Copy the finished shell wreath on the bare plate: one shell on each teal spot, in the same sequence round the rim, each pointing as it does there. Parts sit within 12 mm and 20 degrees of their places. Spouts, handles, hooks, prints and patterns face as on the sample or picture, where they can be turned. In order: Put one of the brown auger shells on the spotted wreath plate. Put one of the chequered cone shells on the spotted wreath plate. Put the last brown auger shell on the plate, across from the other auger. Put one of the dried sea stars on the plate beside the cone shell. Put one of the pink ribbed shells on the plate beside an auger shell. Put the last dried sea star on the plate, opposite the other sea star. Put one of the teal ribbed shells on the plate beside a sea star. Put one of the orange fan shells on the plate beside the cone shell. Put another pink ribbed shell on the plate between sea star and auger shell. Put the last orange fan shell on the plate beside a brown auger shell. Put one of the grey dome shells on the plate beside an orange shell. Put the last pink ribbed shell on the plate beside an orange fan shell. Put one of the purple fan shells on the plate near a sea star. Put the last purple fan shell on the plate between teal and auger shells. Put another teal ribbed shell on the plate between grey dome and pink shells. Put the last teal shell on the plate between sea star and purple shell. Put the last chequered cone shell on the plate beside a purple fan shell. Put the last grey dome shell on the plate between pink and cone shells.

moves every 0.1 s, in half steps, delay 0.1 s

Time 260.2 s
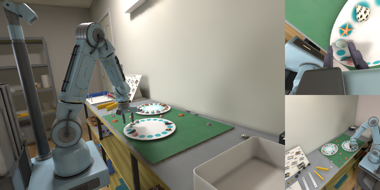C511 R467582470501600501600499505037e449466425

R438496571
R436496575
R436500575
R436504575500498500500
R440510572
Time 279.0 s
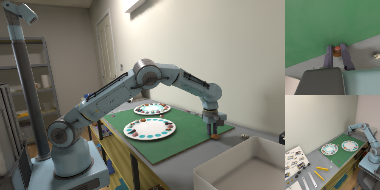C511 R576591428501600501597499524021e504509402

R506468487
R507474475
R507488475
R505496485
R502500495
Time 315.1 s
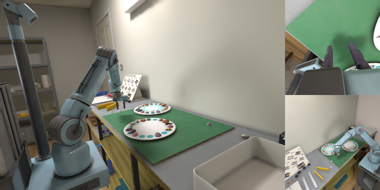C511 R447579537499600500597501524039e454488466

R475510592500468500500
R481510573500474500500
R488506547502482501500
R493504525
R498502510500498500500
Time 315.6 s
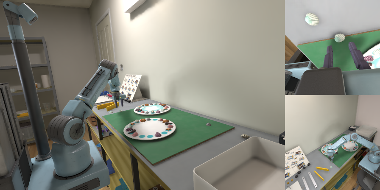C511 R441582559499600500587501550039e450504482

hold
hold
hold
R501500498500506500500
R501500498500514500500
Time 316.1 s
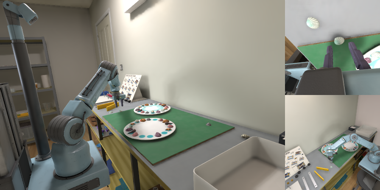C511 R441582560499600500587501550039e449505483

R503500499501528498500
R503504497501538498500
R502514496503538499500
R503528499502532501500
R502536501500520500500e508516508
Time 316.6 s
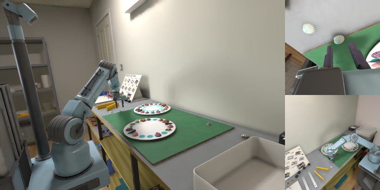C511 R441584559499600501597500524039e448504483

R503538499498510499500
R501528498500504500500
R498518499
hold
R500502500500500500484
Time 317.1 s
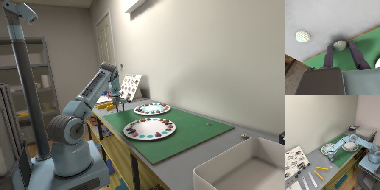C511 R441591559499600501599501516039e449507485

R500500500
hold
hold
hold
hold
R501484498500500500490
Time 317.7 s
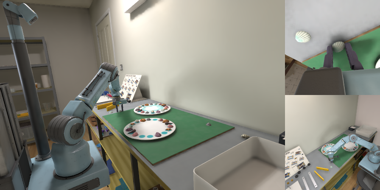C511 R441591559499600501599501516030e449507485

R504466495
R517454481500494500500
R533456464500488500500
R554464441500482500500
R570476426500478500500
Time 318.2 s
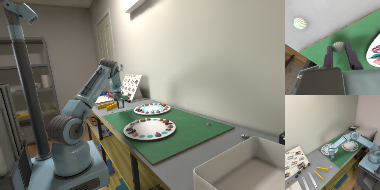C511 R447582554499600501597500522030e451501479

R580484413500474500500
R582490409498472499500
R582494407498472499500e551470424
R583496410500474500500
R586496409499474502500
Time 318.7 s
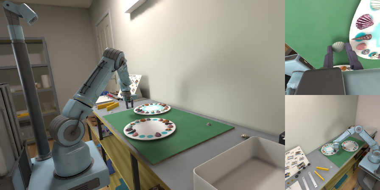C511 R468579530500600501589500546030e464489460

R583498410499472502500
R583504410500472500500
R583506410500474500500
R583510410500472500500
R583514412500472500500
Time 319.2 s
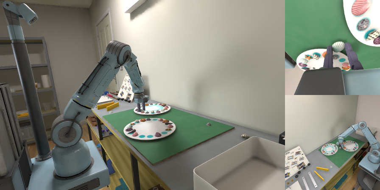C511 R491579506500600501575500567030e474485440

R578522417498474499500
R569530428498478499500
R549532447500484500500
R530526467500490500500
R515518485
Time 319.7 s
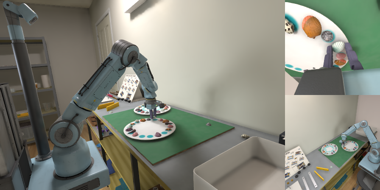C511 R509586487500600501560500580030e483487426

R506512496
hold
hold
R499500502500500500510
R499500502500500500506
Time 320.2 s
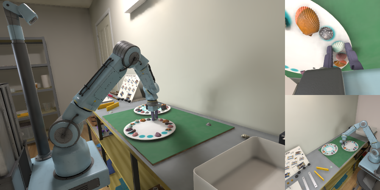C511 R510588486500600501559500581030e485488426

hold
hold
hold
hold
hold
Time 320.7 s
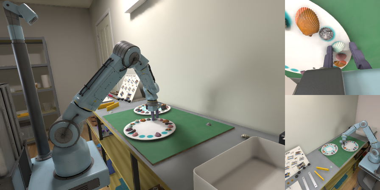C511 R510588486500600501559500581039e485488426

hold
hold
R497484501
R494468504500502500500e490488489
R479464517500506500500
R464472532500510500504
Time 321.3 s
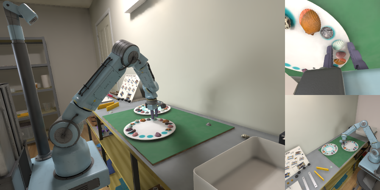C511 R510585486500600501559499581036e484487425

R439480554500514500500
R421486570500520500500
R410490580500522500500
R406490583500524500500
R406492585500524500500
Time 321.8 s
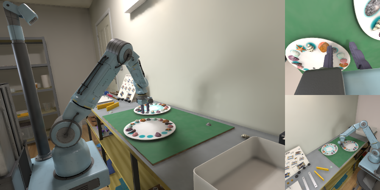C511 R492579501500600501571500571040e475483435

R406492585500524500500
R403494586500524500500
R406498583500524500500
R408502584500524500500
R406502585500524500500
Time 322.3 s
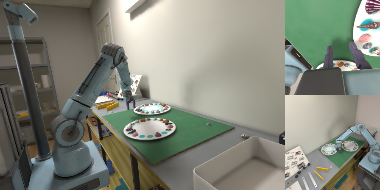C511 R466578524500600500585500553040e464485454

R406504583503522499500e459530569
R406506583503522499500
R405510587500524500500
R405514587500524500500
R412524579500522500500
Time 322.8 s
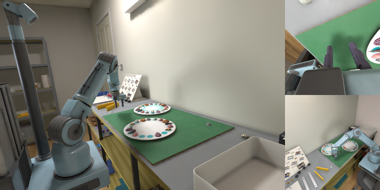C511 R440579547500600501595500533040e451494474

R419532574500522500500
R437534559502516501500
R456528540502510501500
R479518519500506500500
R492510508
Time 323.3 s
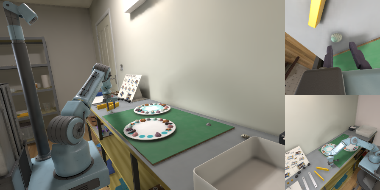C511 R421586565499600500599501516040e437508489

R502504501
hold
R500500500
hold
R500504500
R501516498502504501500
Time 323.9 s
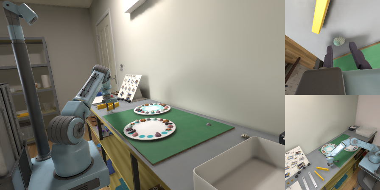C511 R420588565499600500599500515040e436509490

R501530498502510501500
R501528498500508500500
R500518500
R500508500
hold
